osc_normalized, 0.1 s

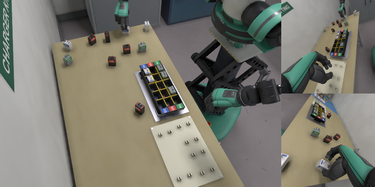R 475 -394 865, 1 2 -100, 51 86 3, 36, tips 15 21 124, 24 72 125, 6 72 125, -10 40 66, -21 39 60. L 401 372 1004, 3 -4 -100, -62 78 -5, 13, tips 15 -33 124, 24 -61 126, 6 -61 125, -10 -41 66, -22 -39 60. Base. Camera 857 701 1751, -24 -54 -80, -92 40 0

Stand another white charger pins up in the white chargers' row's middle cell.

[-0.004, 0.003, -0.014, 0.000, 0.000, 0.000, 0.43, 0.000, 0.000, 0.000, 0.000, 0.000, 0.000, 0.000, 0.000, 0.000, 0.000, 0.000, 0.000, 0.000, 0.000, 0.000, 0.000, 0.000, 0.000, 0.000, 0.000, 0.000, 0.72, 0.000, 0.000, 0.000, 0.000, 0.000, 0.000, 0.000, 0.000, 0.000, 0.000, 0.000, 0.000, 0.000, 0.000, 0.000, 0.000, 0.000, 0.000]
